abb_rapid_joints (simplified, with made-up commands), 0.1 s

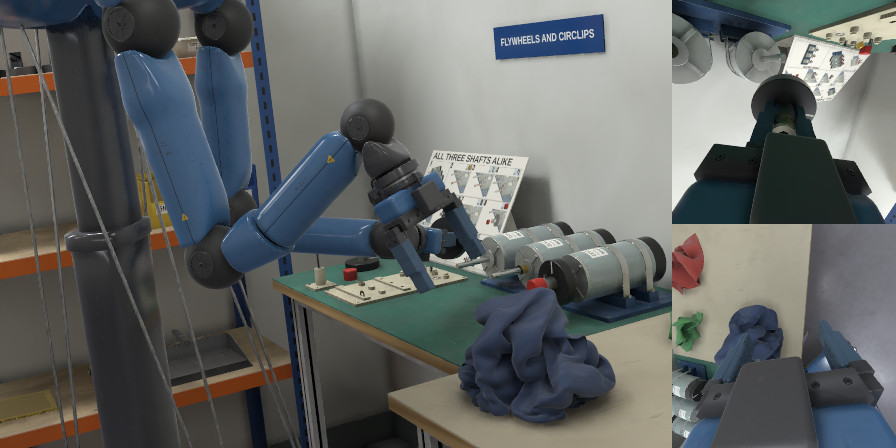R joints 12 6 125 0 -105 33, 507 -305 260, 43 -9 -90, -65 -72 -24, 94. L joints -4 -11 94 -80 -68 -94, 449 396 150, 41 89 -21, -89 43 12, 29. Torso joints 753. Camera 595 -1547 562, -19 97 -18, 98 17 -11
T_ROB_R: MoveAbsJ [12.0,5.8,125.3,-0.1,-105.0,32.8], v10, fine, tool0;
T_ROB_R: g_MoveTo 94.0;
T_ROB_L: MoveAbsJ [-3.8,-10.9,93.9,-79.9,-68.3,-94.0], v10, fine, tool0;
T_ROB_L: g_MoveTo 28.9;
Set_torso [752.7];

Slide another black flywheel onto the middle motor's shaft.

T_ROB_R: MoveAbsJ [12.2,5.7,125.4,0.1,-104.9,32.7], v10, fine, tool0;
T_ROB_L: MoveAbsJ [-7.8,-11.2,90.0,-86.9,-66.7,-104.2], v300, fine, tool0;
T_ROB_L: g_MoveTo 0.4;
